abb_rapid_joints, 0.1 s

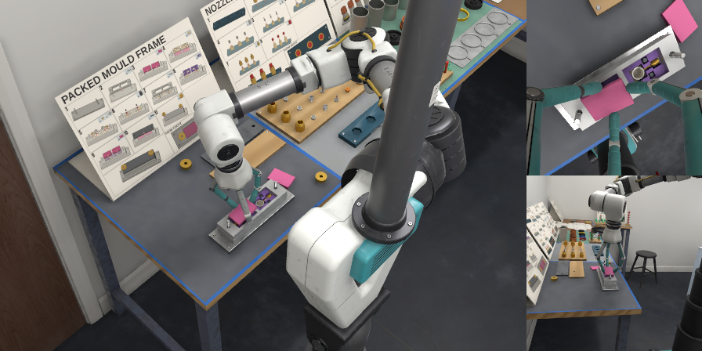R joints 67 41 -91 106 -116 91 37, 413 -163 870, -1 -21 -98, -86 -49 11, 40, tips 0 -25 199, 20 12 199, -26 15 200. Torso joints 469. Base. Camera -283 517 2182, 43 -46 -78, -73 -69 1
MoveAbsJ [67.3,41.2,-90.8,105.6,-115.7,90.8,36.7], vmax, fine, tool0;
g_MoveTo 39.6;
Set_thumb [0.0,-24.9,199.2];
Set_index [20.4,12.4,198.6];
Set_middle [-25.7,15.0,199.8];
Set_torso [468.5];
Set_base [0.0,0.0,0.0];

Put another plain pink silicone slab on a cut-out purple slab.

MoveAbsJ [67.1,41.2,-91.0,105.6,-116.1,90.5,36.7], vmax, fine, tool0;
g_MoveTo 24.7;
Set_thumb [0.0,-18.6,198.0];
Set_index [15.4,10.1,197.3];
Set_middle [-17.4,7.8,197.4];
Set_base [0.0,0.1,0.0];
